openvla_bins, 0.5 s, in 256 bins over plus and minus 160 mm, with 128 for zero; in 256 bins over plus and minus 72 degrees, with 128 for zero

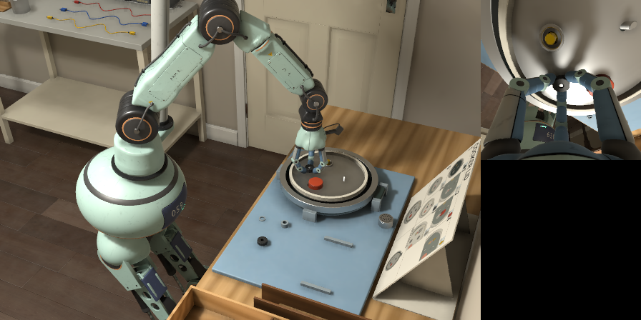R 209 22 1848, 3 80 60, -21 59 -78, 20, tips 0 -17 146, 17 6 146, -15 11 146. Base. Camera 2045, -3 -80 -60

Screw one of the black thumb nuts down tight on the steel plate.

128 128 128 129 139 137 10 128 128 128 127 129 128 127 126 128 128 128 128
